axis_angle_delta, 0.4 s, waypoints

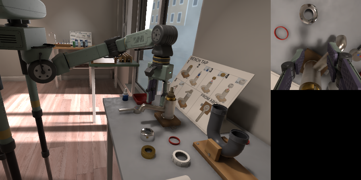R 721 -187 138, 0 0 -100, -68 74 -1, 42. Base. Camera 546 -754 402, 14 92 -37, 99 -13 7

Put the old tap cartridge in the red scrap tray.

position: 7.1 5.2 3.3; rotation: 0.00 0.00 -1.00 28.2
base: 0.0 0.0 0.0
